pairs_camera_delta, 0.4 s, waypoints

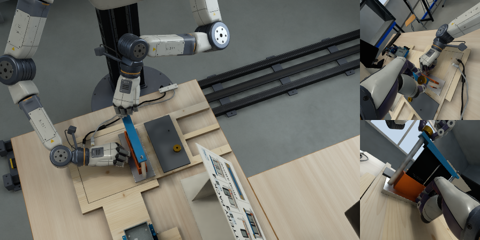R -182 127 1419, 64 31 70, 76 -40 -51, 0, tips 21 44 80, 17 48 124, 6 44 74, -10 40 66, -23 39 60. L -180 -33 1329, -2 49 87, 23 -85 48, 10, tips 16 -31 124, 15 -67 125, 7 -44 70, -10 -42 62, -21 -41 56. Camera 1340, 2 -49 -87

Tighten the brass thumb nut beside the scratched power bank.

R: position x=-2 y=+6 z=+11 rotation rx=+0.1 ry=-0.9 rz=+0.6 thumb thumb_x=+0 thumb_y=+0 thumb_z=+0 index index_x=+3 index_y=-15 index_z=-7 middle middle_x=+0 middle_y=+0 middle_z=+0 ring ring_x=+0 ring_y=+0 ring_z=+0 little little_x=+0 little_y=+0 little_z=+0 | L: position x=+0 y=+2 z=+0 rotation rx=+0.1 ry=+0.0 rz=+0.0 grip=-10 thumb thumb_x=-3 thumb_y=-22 thumb_z=-6 index index_x=+6 index_y=+21 index_z=-7 middle middle_x=+0 middle_y=+0 middle_z=+0 ring ring_x=+0 ring_y=+0 ring_z=+0 little little_x=+0 little_y=+0 little_z=+0
